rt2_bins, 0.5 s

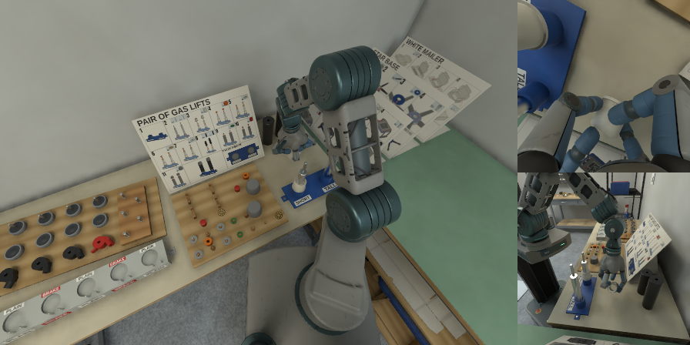R 570 32 69, 4 -19 -98, 99 15 1, 38, tips 0 -15 158, 20 0 125, 0 43 164, -21 0 125. Base. Head 1 57. Camera 10 165 788, 55 1 -84, 2 -100 0

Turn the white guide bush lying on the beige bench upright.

0 126 127 120 57 119 133 217 128 128 128 128 128 128 128 128 128 128 128 128 128 128 128 128 128
